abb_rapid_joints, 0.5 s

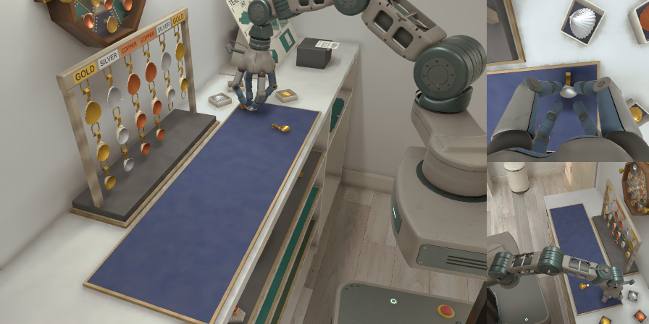R joints 78 -48 55 60 -15 61 132, 575 -372 47, 11 9 -99, -84 -53 -14, 36, tips 0 -27 158, 28 0 158, 0 28 158, -28 0 158. Torso joints 513. Base. Camera 287 772 631, 22 -79 -57, -97 -26 -2
MoveAbsJ [77.9,-48.4,55.2,60.0,-15.3,60.8,132.1], vmax, fine, tool0;
g_MoveTo 35.9;
Set_thumb [0.0,-27.2,157.8];
Set_index [27.6,0.0,157.8];
Set_middle [0.0,27.6,157.8];
Set_ring [-27.6,0.0,158.0];
Set_torso [513.4];
Set_base [0.0,0.0,0.0];

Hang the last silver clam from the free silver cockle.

MoveAbsJ [78.2,-49.1,56.5,61.2,-13.7,58.4,131.7], vmax, fine, tool0;
g_MoveTo 24.5;
Set_thumb [0.0,-22.4,157.6];
Set_index [23.0,0.0,157.6];
Set_middle [0.0,22.0,157.6];
Set_ring [-22.7,0.0,157.8];
